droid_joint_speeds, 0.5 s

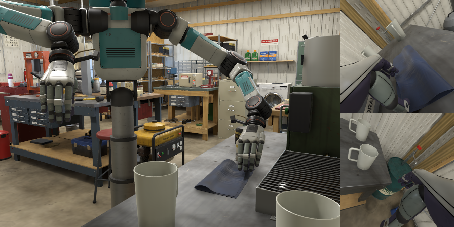R joints 91 49 -109 115 -137 63 -97, 516 -154 222, 0 0 -100, 100 0 0, 93, tips 15 -10 122, 21 103 119, 4 105 123, -13 105 119, -28 101 98. L joints 15 60 -42 80 115 -26 -68, 471 357 26, 17 -13 -98, -76 61 -22, 69, tips 15 -6 122, 21 -90 123, 4 -90 123, -13 -90 120, -28 -90 104. Torso joints 603. Camera 1222 -47 331, -96 21 -16, 21 98 -1

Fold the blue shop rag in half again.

[0.00, 0.00, 0.00, 0.00, 0.00, 0.00, 0.00, 0.00, 0.000, 0.000, 0.000, 0.000, 0.000, 0.000, 0.000, 0.000, 0.000, 0.000, 0.000, 0.000, 0.000, 0.000, 0.000, 0.46, 0.11, -0.53, 0.23, -0.80, 0.00, 1.07, 0.22, -0.003, -0.008, 0.000, 0.000, 0.000, 0.000, 0.000, 0.000, 0.000, 0.000, 0.000, 0.000, 0.000, 0.000, 0.000, 0.000]
